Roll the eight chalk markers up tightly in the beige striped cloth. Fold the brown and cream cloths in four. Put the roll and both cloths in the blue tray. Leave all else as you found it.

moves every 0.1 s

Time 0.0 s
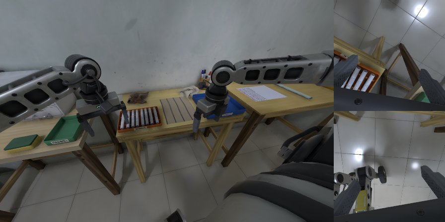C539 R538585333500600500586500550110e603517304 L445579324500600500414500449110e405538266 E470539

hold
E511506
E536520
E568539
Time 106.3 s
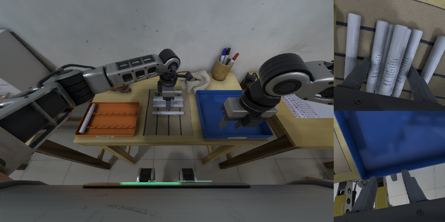C556 R554588293500600500600500499045e621533268 L501608337500600500500500400067e436552304 E500556

hold
hold
hold
L500498500
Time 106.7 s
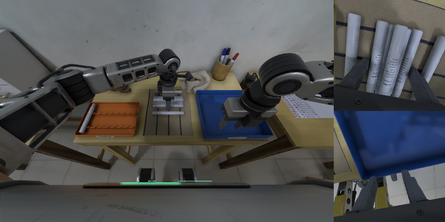C556 R554588293500600500600500499045e621533268 L501608337500600500500500400071e436552304 E500556

L500496500
L500493500
L500490500
L500486500
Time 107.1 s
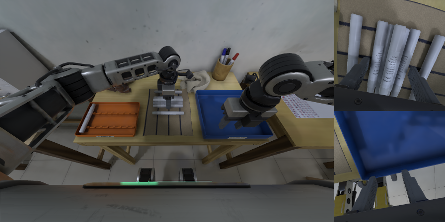C556 R554588293500600500600500499045e621533268 L501606336500600500500500400071e436551305 E500556

L500482500
L500484500
L500492500
hold
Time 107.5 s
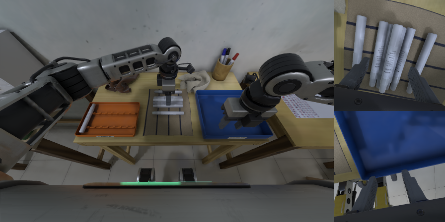C556 R554588293500600500600500499045e621533268 L501600336500600500500500400071e436548306 E500556

hold
L511498491500500500495
L522496482
L525496478
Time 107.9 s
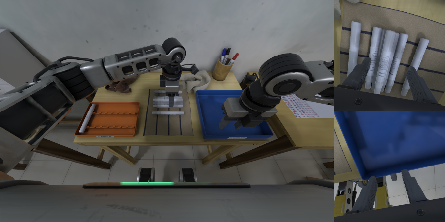C556 R554588293500600500600500499045e621533268 L506599333500600500500500400066e439548306 E500556

L522498479500500500495
L520501480
L518503481500500500495
L516506482
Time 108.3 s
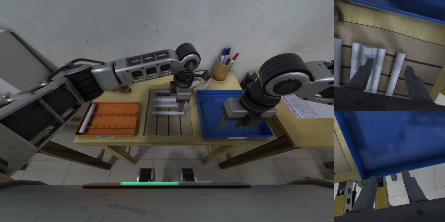C556 R554588293500600500600500499045e621533268 L514599324500600500500500400056e445550306 E500556

L513508483500500500495
L508506490
L503502497500500499495
hold
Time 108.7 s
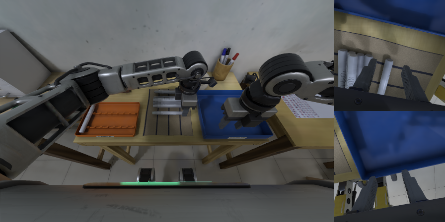C556 R553588293500600500600500499045e621533268 L518601320500600500500500400046e447551305 E500556

L500500500500500500495
hold
L500500500500500500495
hold
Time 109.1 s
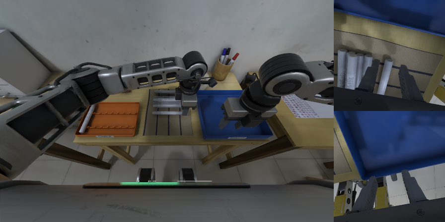C556 R553588293500600500600500499045e621533268 L518601320500600500500500400036e447551305 E500556

L500500500500500500495
hold
L500501500500500500496
L500502500
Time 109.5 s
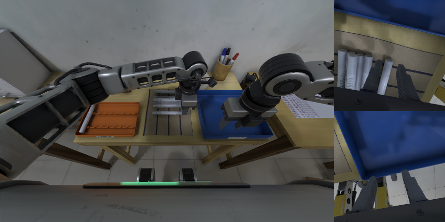C556 R554588293500600500600500499045e621533268 L518601320500600500500501400027e447551305 E500556

L499503500
L499503501
L500504500
L500505500
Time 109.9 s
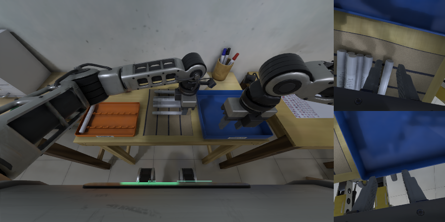C556 R554588293500600500600500499045e621533268 L518603320500600500500500400027e447552305 E500556

L500505500
L500505500
L500506500
L500506500
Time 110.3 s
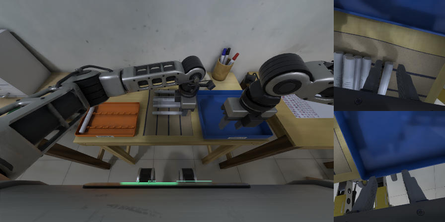C556 R554588293500600500600500499045e621533268 L518605320500600500500500400027e447553304 E500556

L500507500
L500507500
L500506500
hold
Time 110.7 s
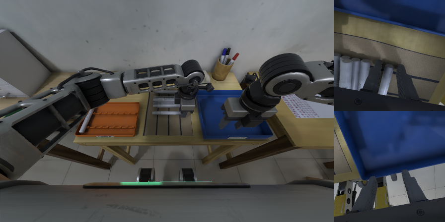C556 R554588293500600500600500499045e621533268 L518608320500600500500500400027e447554304 E500556

L500501500
hold
hold
L500500500499500500493
hold
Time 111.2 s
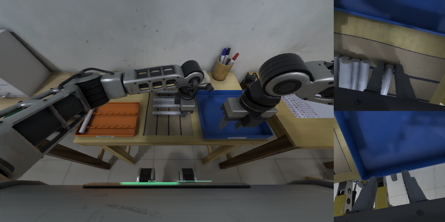C556 R554588293500600500600500499045e621533268 L518608320500600500500500400021e447554304 E500556

L501500500500500500493
hold
L500500500500500500494
hold
L500500500500500500494
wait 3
L500496500
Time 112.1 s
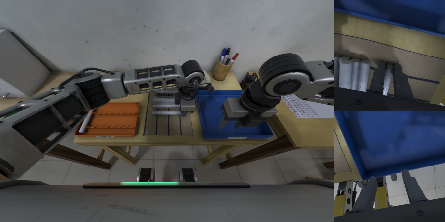C556 R554588293500600500600500499045e621533268 L518608320500600500500500400016e448554304 E500556

L500492500e501500500
L501489500
L502489500
L504488504
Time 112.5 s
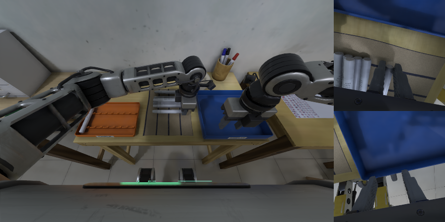C556 R554588293500600500600500499045e621533268 L518604320500600500500500400016e448553304 E500556

L505487508
L506488512
L505491515
L504495516
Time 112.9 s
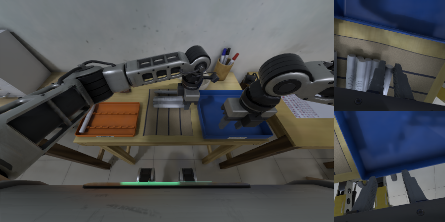C556 R554588293500600500600500499045e621533268 L521599325500600500500500400016e451550305 E500556

L503499515
L502504516
L501506515
L500505510
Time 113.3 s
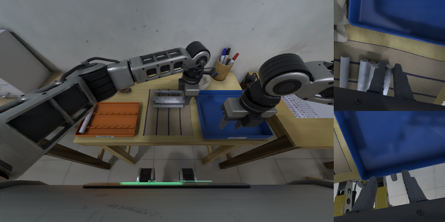C556 R554588293500600500600500499045e621533268 L522600331500600499500499400016e454548305 E500556

hold
L500500500
hold
hold
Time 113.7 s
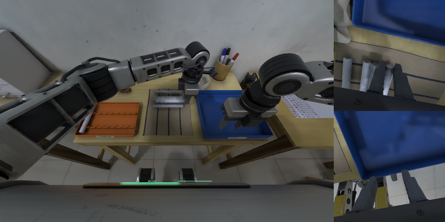C556 R553588293500600500600500499045e621533268 L522601332500600500500500400016e455548305 E500556

L500502500
L500504500
L500505500
L501505500
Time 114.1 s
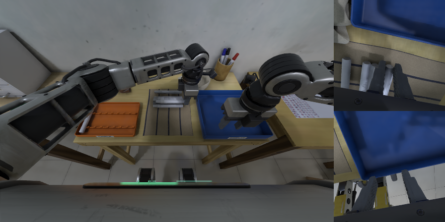C556 R554588293500600500600500499045e621533268 L522602332500600500500500400016e455549305 E500556

L501504500
L500503500
L500503499
L500503499
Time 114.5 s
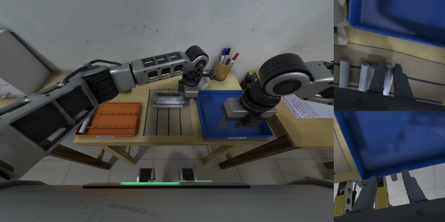C556 R554588293500600500600500499045e621533268 L522604332500600500500500400016e455549305 E500556

L500502500
hold
L500501500
L500501500
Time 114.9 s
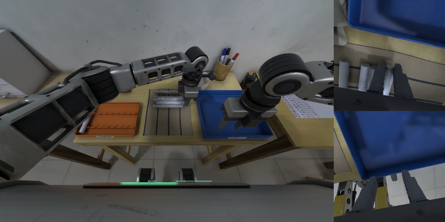C556 R554588293500600500600500499045e621533268 L522604332500600500500500400016e455550305 E500556

L500501500
hold
hold
L500500500500500500514
L500500500500500500506
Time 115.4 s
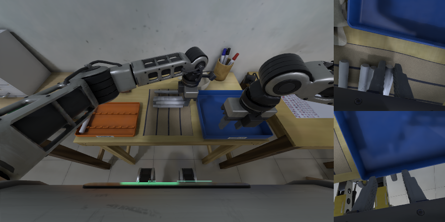C556 R554588293500600500600500499045e621533268 L522604332500600500500500400020e455550305 E500556

hold
hold
hold
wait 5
L500494500500500500505
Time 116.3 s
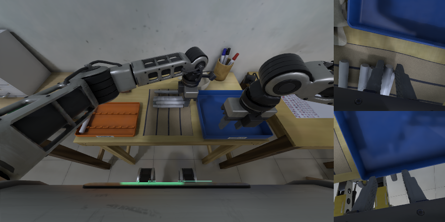C556 R554588293500600500600500499045e621533268 L522604332500600500500500400022e455550305 E500556

L501488500
L501487500
L501489502
L499492509
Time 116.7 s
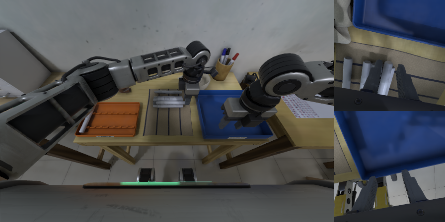C556 R554588293500600500600500499045e621533268 L522600332500600500500500400027e455547305 E500556

L497494517
L496496525
L495498530
L495501529
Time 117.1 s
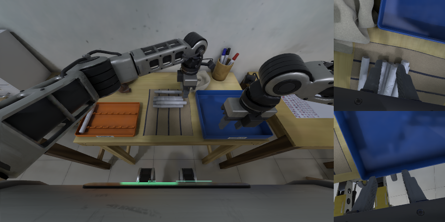C556 R554588293500600500600500499045e621533268 L520598342500600500500500400027e458544306 E500556

L495504525
L495508522
L496511520
L497508512
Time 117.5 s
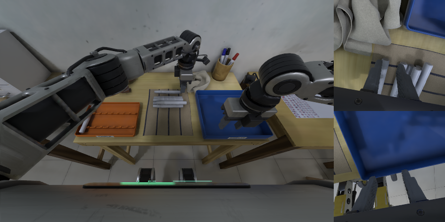C556 R554588293500600500600500499045e621533268 L518601352500600499500499400027e464542305 E500556

L499503504
hold
hold
L500504500
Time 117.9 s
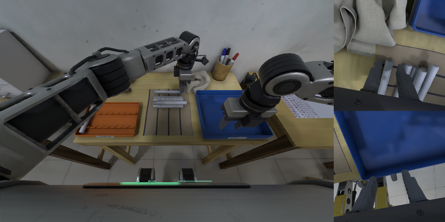C556 R553588293500600500600500499045e621533268 L518602353500600500500500400027e465542305 E500556

L500508500
L501510500
L501510500
L500510500
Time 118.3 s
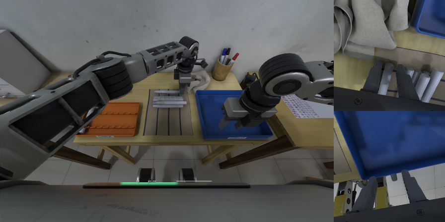C556 R554588293500600500600500499045e621533268 L518606353500600500500500400027e466544304 E500556

L500510500
L500506500
hold
hold
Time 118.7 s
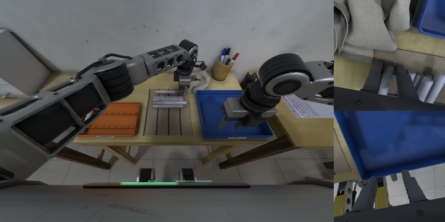C556 R554588293500600500600500499045e621533268 L518608353500600500500500400027e466545303 E500556

L500500500500500500493
hold
L500500500500500500493
hold
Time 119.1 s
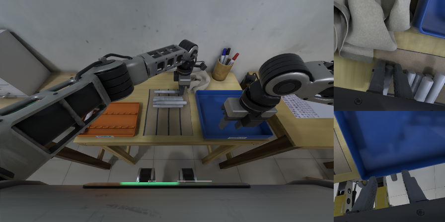C556 R554588293500600500600500499045e621533268 L518608353500600500500500400016e466545303 E500556

L500500500500500500494
hold
L500500500500500500494
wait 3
L500495500
L500490500
L501488500
L502489499
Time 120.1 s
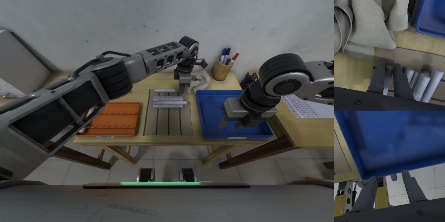C556 R554588293500600500600500499045e621533268 L518605353500600500500500400016e466544304 E500556

L503488495
L504487492
L505489489
L506492486
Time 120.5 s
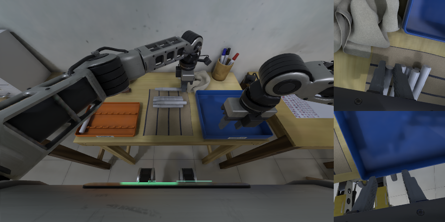C556 R554588293500600500600500499045e621533268 L520600350500600500500500400016e463542305 E500556

L505496485
L503500485
L501504485e493509500
L501506486e493510499
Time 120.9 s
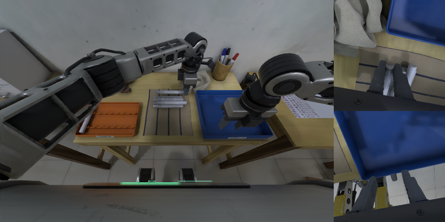C556 R554588293500600500600500499045e621533268 L522599343500600500500500400016e460544305 E500556

L501505491
hold
hold
hold
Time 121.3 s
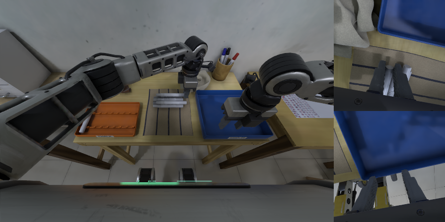C556 R554588293500600500600500499045e621533268 L522601341500600500500500400016e459546305 E500556

L500502500
L500504500
L500505500
L500504501
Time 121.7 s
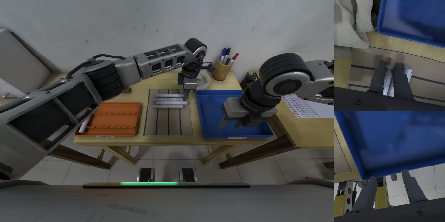C556 R554588293500600500600500499045e621533268 L522602341500600500500500400016e459546305 E500556

L500504500
L500503500
L500503500
L500503500
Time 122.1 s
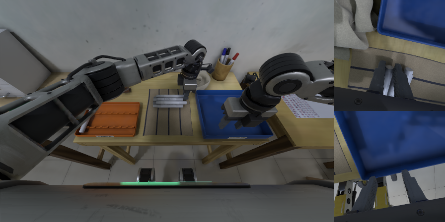C556 R554588293500600500600500499045e621533268 L522604341500600500500500400016e459547305 E500556

hold
L500501499
L500501499
hold
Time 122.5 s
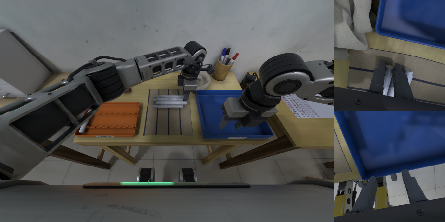C556 R554588293500600500600500499045e621533268 L522604341500600500500500400016e459547305 E500556

hold
hold
L500501500500500500514
L500500500500500500506
L500500500
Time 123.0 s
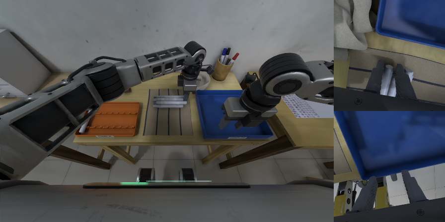C556 R554588293500600500600500499045e621533268 L522604341500600500500500400022e459547305 E500556

hold
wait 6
L500495500
L501490500
L500487500
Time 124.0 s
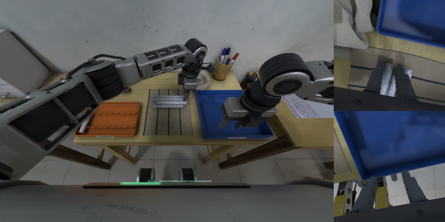C556 R554588293500600500600500499045e621533268 L522602341500600500500500400022e459546305 E500556

L500487500
L500488501
L499489500500501500500
L491488498500505500500
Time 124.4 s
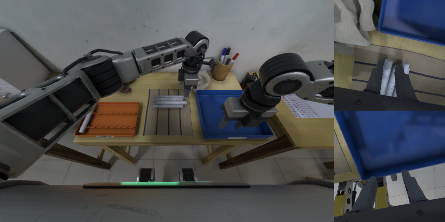C556 R554588293500600500600500499045e621533268 L521596341500600500498500400022e459544306 E500556

L479488497500509500500
L465488495500511500500
L454489493500512500500
L449491491500512500500
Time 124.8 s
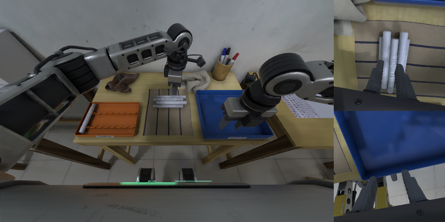C556 R553588293500600500600500499045e621533268 L505591338500600501482501402022e443543308 E500556

L449493490499512501500e450503494
L454496490499514501500
L458499491499517500500
L460500491499518500500
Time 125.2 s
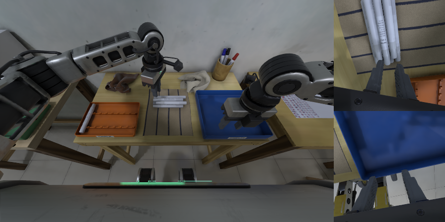C556 R554589293500600500600500499045e621533268 L486590334501600500460501408022e423544304 E500556

L460500490500518500500
L461500490500519501500
L461500490499519501500
L461500489499518500500
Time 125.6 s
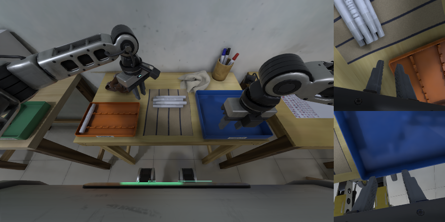C556 R554588293500600500600500499045e621533268 L471590331500600500439500421022e407543298 E500556

L461500489500518500500
L462500489500518500500
L462500489500518501500
L462500489500518501500
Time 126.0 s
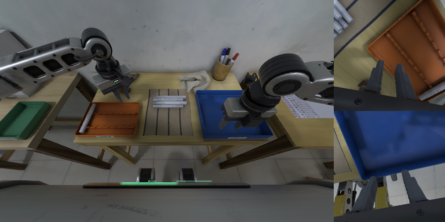C556 R554588293500600500600500499045e621533268 L453590325500600501418500443022e393541288 E500556

L462500489499518500500
L462501489499517500500
L462503489500517500500
L463506488500517500500
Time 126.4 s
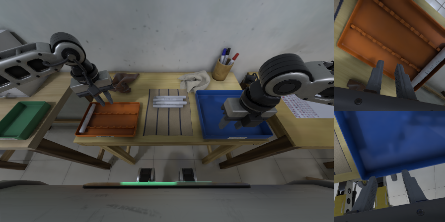C556 R554588293500600500600500499045e621533268 L438590321500600500407500463022e382538275 E500556

L463509488500516500500
L463512488500516501500
L462513488500516501500
L463514488500517500500
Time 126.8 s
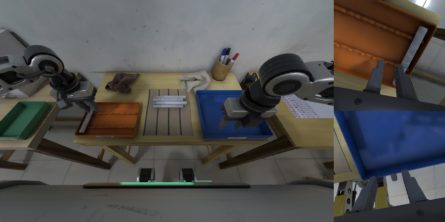C556 R554588293500600500600500499045e621533268 L420596315500600500401500489022e375536262 E500556

L465513489500515500500
L478508493500509500500
hold
L500501500500501501500
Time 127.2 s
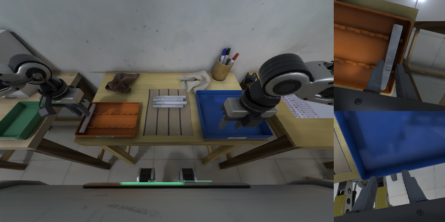C556 R554588293500600500600500499045e621533268 L413599313501600500400501500022e372533254 E500556

hold
L500500500
L500500500
L500504500
L500508500
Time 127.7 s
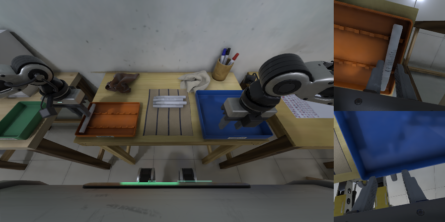C556 R554588293500600500600500499045e621533268 L413600313500600500400500501022e372534254 E500556

L501510500
L501510500
L500510500
L500509500
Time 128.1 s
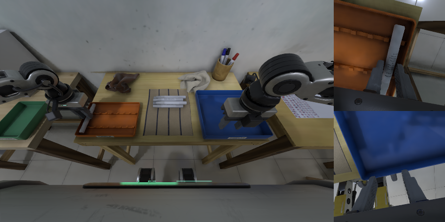C556 R553588293500600500600500499045e621533268 L413604313500600500400500501022e372535255 E500556

L500506500
hold
L500500500
hold
L500500500500500500496
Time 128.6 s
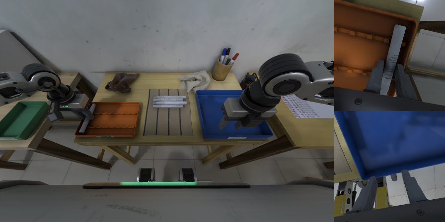C556 R554588293500600500600500499045e621533268 L413605313500600500400500501022e372535255 E500556

L500500500
L500500500500500500496
hold
L500500500500500500496
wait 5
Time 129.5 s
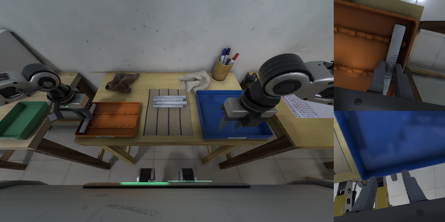C556 R554588293500600500600500499045e621533268 L413605313500600500400500501016e372535255 E500556

L500491500
L500483500
L500480500
L501483501500499500500
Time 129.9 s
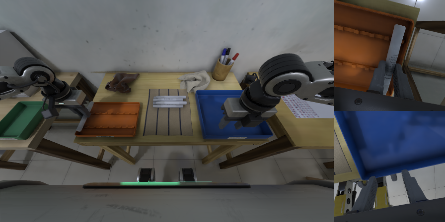C556 R554588293500600500600500499045e621533268 L413601313500600500400500501016e372534254 E500556

L504487501499493499500
L508489503500486500500
L515489506500483500500
L522490507500482500500
